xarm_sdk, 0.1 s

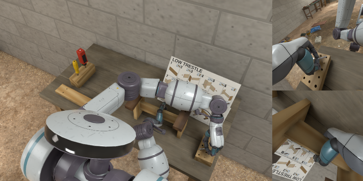R 676 20 99, 98 8 17, 17 2 -99, 25, tips 21 29 150, 29 81 151, 6 66 151. L 560 -289 75, -15 15 -98, 70 71 0, 0, tips 24 -46 133, 28 -67 136, 9 -55 83. Base. Camera -73 -300 1222, 53 36 -77, 51 -86 -4
right.set_servo_cartesian([676.2, 19.6, 98.7, -80.2, 0.2, -85.4])
right.set_gripper_position(175)
right.move_thumb(21.2, 28.8, 149.5)
right.move_index(29.1, 81.1, 151.4)
right.move_middle(6.0, 66.3, 151.0)
left.set_servo_cartesian([559.9, -288.7, 74.7, 180.0, -11.9, 135.4])
left.set_gripper_position(0)
left.move_thumb(24.3, -46.4, 132.9)
left.move_index(27.9, -66.6, 135.5)
left.move_middle(8.9, -54.8, 83.5)
base.move(0.0, 0.0, 0.0)

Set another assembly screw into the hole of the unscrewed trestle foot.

right.set_servo_cartesian([676.4, 19.5, 98.6, -80.5, -0.2, -85.4])
right.set_gripper_position(69)
right.move_thumb(25.0, 71.8, 135.5)
right.move_index(30.1, 64.1, 147.4)
right.move_middle(6.7, 58.6, 148.2)
left.set_servo_cartesian([559.9, -288.6, 75.4, 180.0, -11.9, 135.4])
left.move_thumb(25.0, -48.5, 131.7)
left.move_index(28.6, -64.9, 134.7)
left.move_middle(8.9, -54.8, 83.1)
